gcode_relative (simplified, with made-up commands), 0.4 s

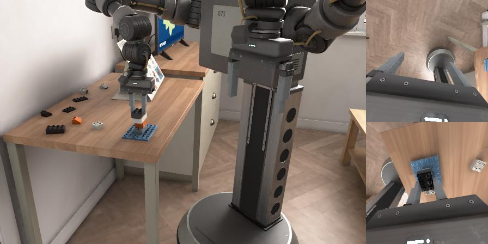R 408 -174 95, 0 0 -100, 65 -76 1, 30. L 459 371 307, 0 0 -100, 0 -100 0, 110. Base. Camera 952 759 516, -58 -72 -40, -79 62 2

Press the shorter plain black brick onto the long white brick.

T1 G91 G1 X-0.9 Y-0.5 Z-7.0 A0.0 B0.0 C0.0 S0.4
